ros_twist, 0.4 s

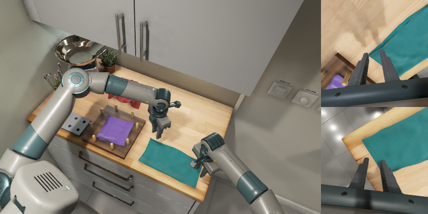R 504 -352 67, 2 -1 -100, 59 80 1, 30. L 595 -94 70, -5 2 -100, -58 -81 2, 30. Base. Camera 15 -303 1092, 57 20 -79, 41 -91 6

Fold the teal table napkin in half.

right_twist: {linear: {x: -0.048, y: 0.005, z: -0.016}, angular: {x: -0.02, y: -0.07, z: 0.67}}
right_gripper: {position: 0.030}
left_twist: {linear: {x: -0.016, y: -0.009, z: 0.005}, angular: {x: 0.03, y: 0.01, z: 0.68}}
left_gripper: {position: 0.030}
cmd_vel: {linear: {x: 0.000, y: 0.000}, angular: {z: 0.000}}
